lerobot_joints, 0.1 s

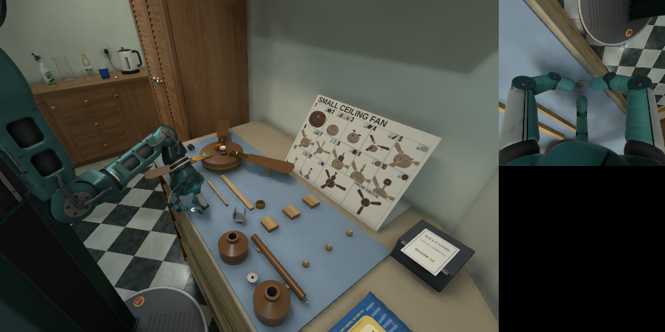R joints -57 -6 105 -40 -101 -90, 277 174 16, 0 0 -100, -76 65 0, 26, tips 0 -22 137, 19 11 137, -18 11 136. Torso joints 801. Base. Camera 441 -378 566, 3 81 -58, 100 -6 -2
{"j1.pos": -56.8, "j2.pos": -6.0, "j3.pos": 104.6, "j4.pos": -40.4, "j5.pos": -101.3, "j6.pos": -90.2, "grip.pos": 18, "thumb_x.pos": 0.0, "thumb_y.pos": -21.6, "thumb_z.pos": 136.5, "index_x.pos": 18.8, "index_y.pos": 10.9, "index_z.pos": 136.5, "middle_x.pos": -18.4, "middle_y.pos": 10.6, "middle_z.pos": 136.0, "t1.pos": 801.2, "forward.pos": 0.0, "left.pos": 0.0, "turn_left.pos": 0.0}

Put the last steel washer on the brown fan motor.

{"j1.pos": -56.7, "j2.pos": -5.9, "j3.pos": 102.5, "j4.pos": -40.2, "j5.pos": -99.7, "j6.pos": -88.7, "grip.pos": 18, "thumb_x.pos": 0.0, "thumb_y.pos": -21.2, "thumb_z.pos": 136.5, "index_x.pos": 19.2, "index_y.pos": 10.5, "index_z.pos": 136.5, "middle_x.pos": -17.6, "middle_y.pos": 10.3, "middle_z.pos": 136.0, "t1.pos": 801.2, "forward.pos": 0.0, "left.pos": 0.0, "turn_left.pos": 0.0}
